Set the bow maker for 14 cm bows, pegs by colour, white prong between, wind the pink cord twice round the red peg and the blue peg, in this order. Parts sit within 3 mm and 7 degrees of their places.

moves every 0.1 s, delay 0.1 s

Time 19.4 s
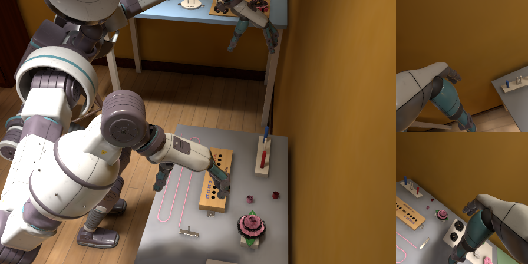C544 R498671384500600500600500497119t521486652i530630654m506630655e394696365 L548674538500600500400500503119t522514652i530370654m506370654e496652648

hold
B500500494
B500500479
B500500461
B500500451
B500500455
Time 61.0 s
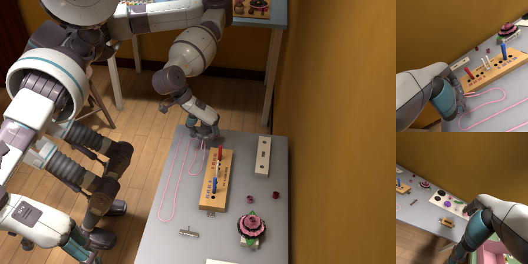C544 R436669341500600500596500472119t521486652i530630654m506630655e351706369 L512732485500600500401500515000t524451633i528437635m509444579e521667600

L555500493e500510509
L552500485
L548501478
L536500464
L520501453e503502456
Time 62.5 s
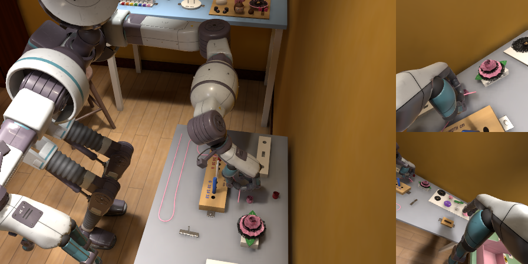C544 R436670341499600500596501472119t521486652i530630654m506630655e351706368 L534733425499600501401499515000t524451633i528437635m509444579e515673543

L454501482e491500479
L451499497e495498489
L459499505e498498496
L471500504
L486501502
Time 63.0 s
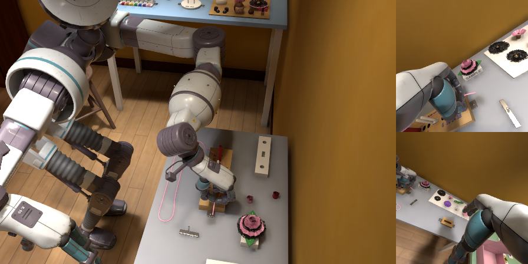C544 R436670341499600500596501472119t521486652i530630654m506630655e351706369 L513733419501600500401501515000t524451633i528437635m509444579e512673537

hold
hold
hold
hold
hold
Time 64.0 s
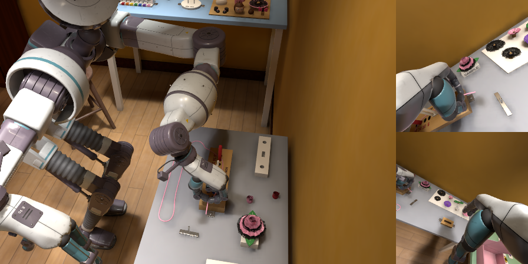C544 R436670341499600500596501472119t521486652i530630654m506630655e351706369 L510734420500600500401500515000t524451633i528437635m509444579e512673536

L466500510e500500500
L462500517e501499502
L470500532e507498516
L484500545e513499532
L498500553e516498543
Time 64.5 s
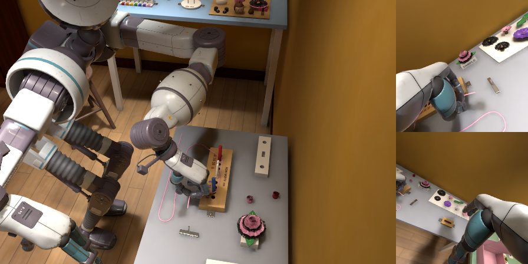C544 R436670341499600500596501472119t521486652i530630654m506630655e351706368 L495734429501600499401501515000t524451633i528437635m509444579e514673542

L505500555e516500548
L508500554e515499552
L509500554e512500551
L509500554e510498553
L510501555e508499555
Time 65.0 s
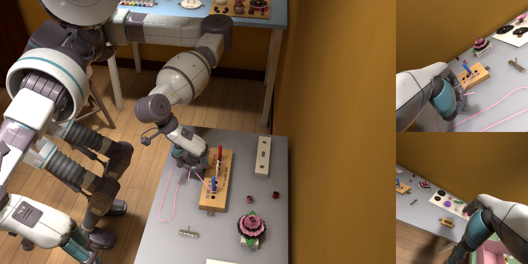C544 R436670341499600500596501472119t521486652i530630654m506630655e351706369 L497733456501600499401501515000t524451633i528437635m509444579e521673567

L511500554e505497555
L513501553e503498557
L522500546e500498555
L533500537e498499553
L544500521e497499540
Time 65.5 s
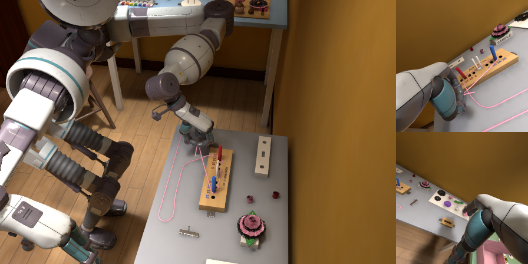C544 R436670341500600500596500472119t521486652i530630654m506630655e351706369 L505734481501600499401501515000t524451633i528437635m509444579e521672595

L550500507e498500527
L553500496e499500514
L553500491e500501506
R500500500 L550500483e501501493
L544500474e502501480
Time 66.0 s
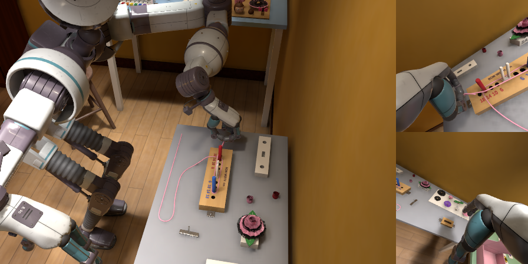C544 R436670341499600500596501472119t521486652i530630654m506630655e351706368 L530734483499600500401499515000t524451633i528437635m509444579e521672601

L530500461e503501465
L515501451e503502454
L501501445e502503448
L494499444e499501446
L490499444e496499444
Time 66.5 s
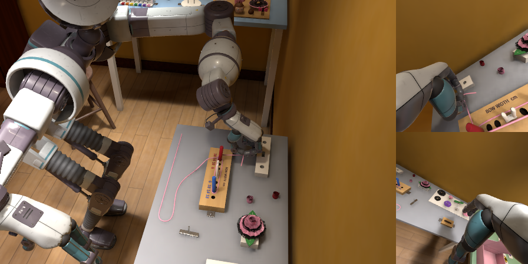C544 R436670341499600500596501472119t521486652i530630654m506630655e351706368 L541734462499600501401499515000t524451633i528437635m509444579e522673579

L490499445e494501447
L490501446e492503448
L491501446e489501447
L489499446e487501449
L485499448e485502451
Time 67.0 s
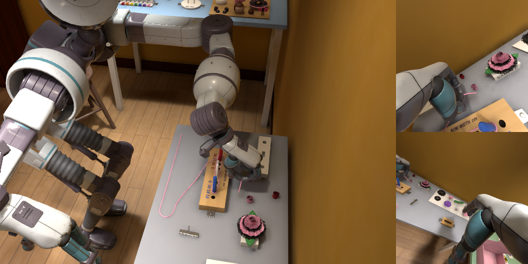C544 R436670341499600500596501472119t521486652i530630654m506630655e351706369 L537734435499600501401499515000t524451633i528437635m509444579e517673552

L474501456e485502457
L464501467e487501467
L455502485e492501481
L453502498e496500491
L461502505
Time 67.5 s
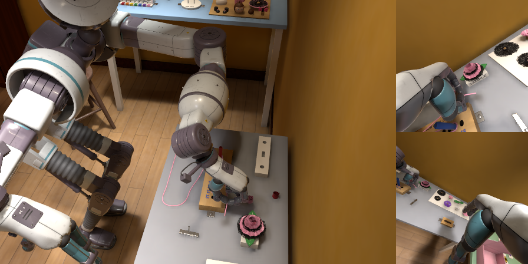C544 R436670341499600500596501472119t521486652i530630654m506630655e351706369 L520734418500600500401500515000t524451633i528437635m509444579e512674537

L473502505
L487501503
hold
hold
hold
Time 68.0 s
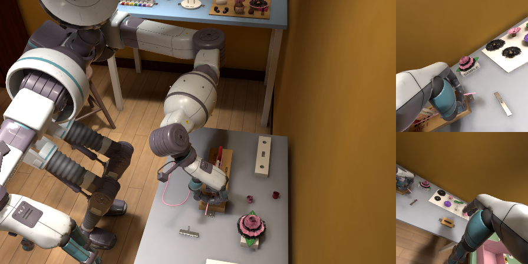C544 R436670341499600500596501472119t521486652i530630654m506630655e351706369 L511735420500600500401500515000t524451633i528437635m509444579e512674536

hold
hold
L490501502
L479502504
L465503510e500500500
L461504517e501499502
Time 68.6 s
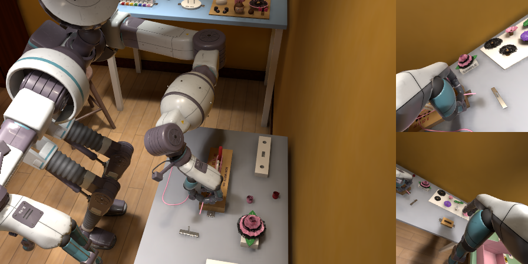C544 R436670341499600500596501472119t521486652i530630654m506630655e351706369 L503735421500600500401500515000t524451633i528437635m509444579e512675536

L469504532e507500516
L484503545e513501532
L498502553e516500543
L505502555e516500548
L508502555e515500552
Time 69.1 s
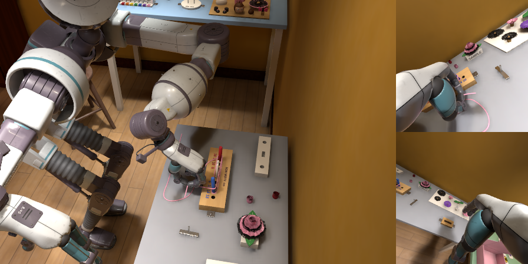C544 R436670341499600500596501472119t521486652i530630654m506630655e351706369 L495737443501600499401501515000t524451633i528437635m509444579e517675552

L509501554e513500553
L509501554e510499552
L509502554e508499554
L509501554e505498554
L510501554e503499557
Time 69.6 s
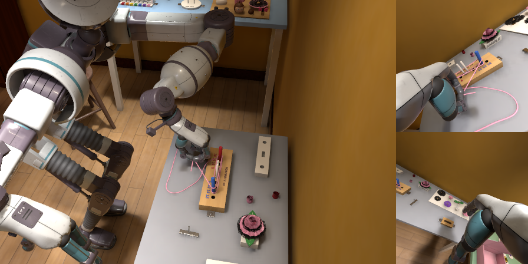C544 R436670341500600500596501472119t521486652i530630654m506630655e351706369 L500737470500600499401501515000t524451633i528437635m509444579e522674579

L513502553e500499557
L519502550e497499558
L530503541e495500556
L539505531e493501547
L541508519e494502534
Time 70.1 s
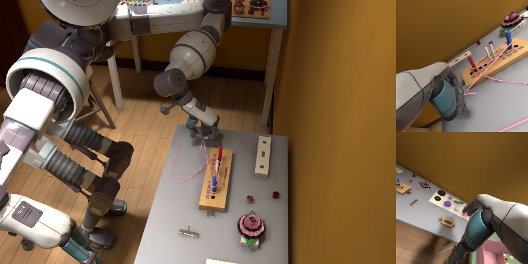C544 R436670341500600500596500472119t521486652i530630654m506630655e351706369 L511739492500600500401500515000t524451633i528437635m509444579e520675607

L536510510e496504522
L525514504e498507512
L516515502
L507510500
L502504500
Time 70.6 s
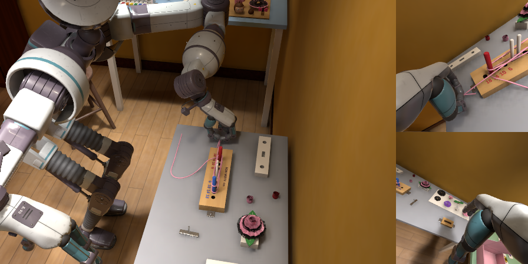C544 R436670341499600500596501472119t521486652i530630654m506630655e351706369 L523745495500600500401500515000t524451633i528437635m509444579e519678613

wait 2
L500500500
hold
Lt503484491
Lt502490494i502509493m500501503
Lt501502499i500495498m500502509
Lt500510502i498486500m500501509
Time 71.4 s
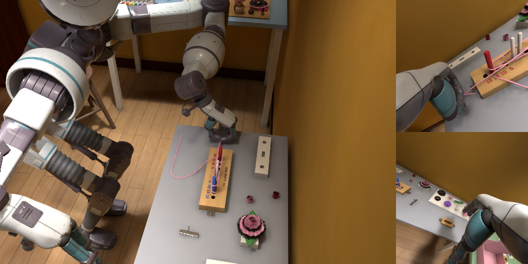C544 R436670341499600500596501472119t521486652i530630654m506630655e351706369 L523745495500600500401500515000t524451633i529436635m509445581e519678613

Lt500512501i497485501m500500508
Lm500500507
Lt500503499i500497500
hold
L500499500t500501500i500499500
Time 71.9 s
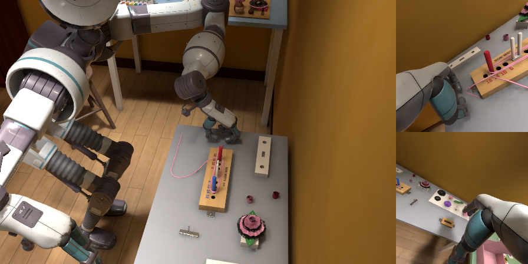C544 R436670341499600500596501472119t521486652i530630654m506630655e351706369 L523745495500600500401500515008t524462633i526421635m509446593e519678613

L500491500t500505500i499496500
L500481500t500508502i499492500
L499473500t500510502i499490500e499484501
L496470501t500508500i499492500e499481501
L490468502e499480501
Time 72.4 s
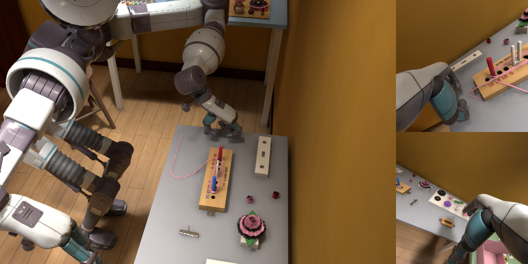C544 R436670341499600500596501472119t521486652i530630654m506630655e351706369 L523737495500600500401500515022t524472635i525412635m509446593e518672613

L483467503e499481500
L477465503e499479499
L472465504e498477496
L470466505
L471468504
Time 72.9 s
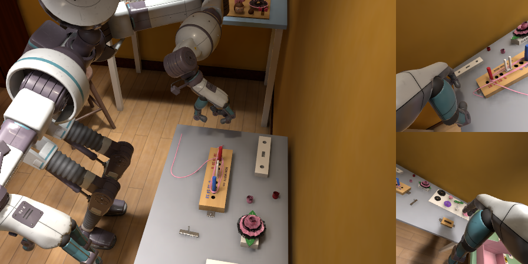C544 R436670341499600500596501472119t521486652i530630654m506630655e351706369 L513720497501600500401501515027t524474634i525409635m509446593e518662613

L477474503
L484481502
L491490501
hold
hold
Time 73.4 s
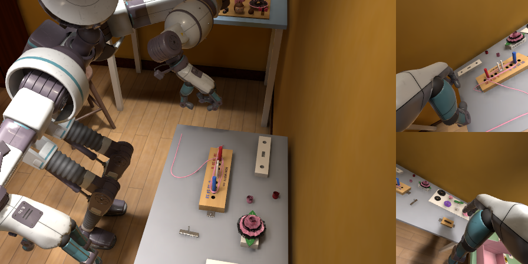C544 R436670341499600500596501472119t521486652i530630654m506630655e351706369 L504710498500600500401500515027t524474634i525409635m509446593e517657611

hold
hold
hold
hold
hold
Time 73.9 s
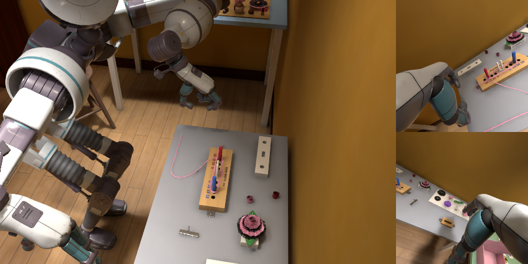C544 R436670341499600500596501472119t521486652i530630654m506630655e351706369 L504710498500600500401500515027t524474634i525409635m509446593e517657611

hold
hold
hold
hold
hold
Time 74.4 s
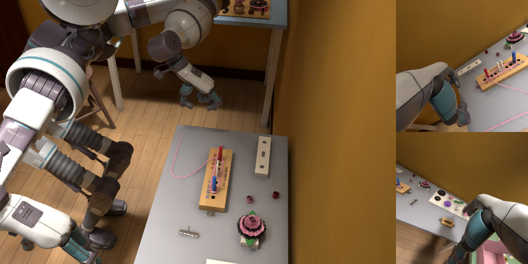C544 R436670341499600500596501472119t521486652i530630654m506630655e351706369 L504710498500600500401500515027t524474634i525409635m509446593e517657611

done
